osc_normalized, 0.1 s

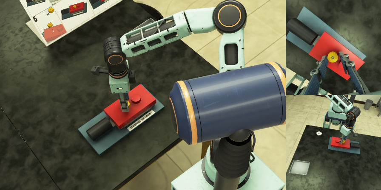R 445 98 93, 0 0 -100, 82 -57 0, 39. Base. Camera -291 432 1295, 49 -27 -83, -59 -80 -9

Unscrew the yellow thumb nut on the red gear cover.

[0.002, 0.002, 0.011, 0.000, 0.000, 0.000, 0.34, 0.000, 0.000, 0.000]
